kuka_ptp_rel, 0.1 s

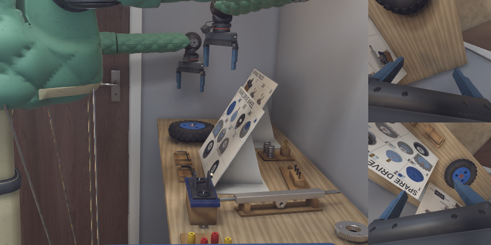R joints 94 20 -100 99 91 -80 57, 734 91 346, 0 0 -100, -38 93 0, 104. L joints 52 47 -50 76 63 -92 44, 886 488 182, 0 0 -100, -41 91 0, 110. Torso joints 920. Base. Camera -413 -1347 591, 55 80 -25, 83 -56 3

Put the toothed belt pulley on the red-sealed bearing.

R: PTP_REL {A1 0.00, A2 2.54, A3 0.30, A4 2.02, A5 -0.50, A6 -0.28, A7 0.17}
